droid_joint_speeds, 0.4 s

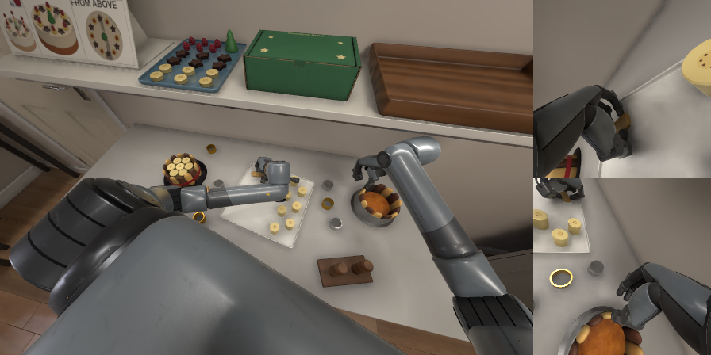R joints 37 29 -38 92 45 -79 -5, 601 -94 106, -13 -21 -97, 64 73 -24, 27, tips 16 25 124, 25 68 124, 6 69 124, -13 40 66. L joints 13 38 -48 100 -9 -94 77, 496 283 6, -15 34 -93, -83 -56 -7, 12, tips 17 -26 107, 26 -65 108, 6 -44 72, -13 -40 64. Torso joints 736. Base. Head 30 56. Camera 112 36 659, 48 28 -83, 50 -87 0

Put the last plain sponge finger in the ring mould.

[0.02, -0.02, -0.02, -0.03, 0.00, -0.03, 0.03, 0.72, 0.000, 0.000, 0.000, 0.000, 0.000, 0.000, 0.000, 0.000, 0.000, 0.000, 0.000, 0.000, 0.00, 0.01, 0.02, 0.04, 0.01, -0.02, -0.02, 0.89, 0.000, 0.000, 0.000, 0.000, 0.000, 0.000, 0.000, 0.000, 0.000, 0.000, 0.000, -0.004, 0.000, 0.000, 0.000, 0.000, 0.00, 0.00]
